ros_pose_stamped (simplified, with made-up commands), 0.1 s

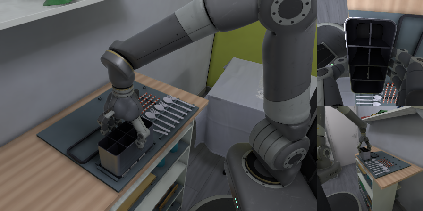R 489 -117 104, 1 -1 -100, 81 -59 1, 86, tips 0 -59 175, 30 50 178, 0 50 178, -30 50 178. Base. Camera 404 475 681, -3 -80 -60, -100 2 2
pose: {position: {x: 0.4887, y: -0.1171, z: 0.1035}, orientation: {x: 0.891, y: 0.455, z: 0.002, w: 0.006}}
gripper: {position: 0.0861}
thumb: {thumb_x: 0.0000, thumb_y: -0.0592, thumb_z: 0.1753}
index: {index_x: 0.0303, index_y: 0.0503, index_z: 0.1779}
middle: {middle_x: 0.0000, middle_y: 0.0502, middle_z: 0.1778}
ring: {ring_x: -0.0303, ring_y: 0.0502, ring_z: 0.1778}
base: {forward: 0.0000, left: 0.0000, turn_left: 0.000}

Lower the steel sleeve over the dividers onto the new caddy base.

pose: {position: {x: 0.4882, y: -0.1163, z: 0.1094}, orientation: {x: 0.890, y: 0.455, z: 0.002, w: 0.006}}
gripper: {position: 0.0905}
thumb: {thumb_x: 0.0000, thumb_y: -0.0622, thumb_z: 0.1753}
index: {index_x: 0.0303, index_y: 0.0534, index_z: 0.1779}
middle: {middle_x: 0.0000, middle_y: 0.0532, middle_z: 0.1778}
ring: {ring_x: -0.0303, ring_y: 0.0532, ring_z: 0.1778}
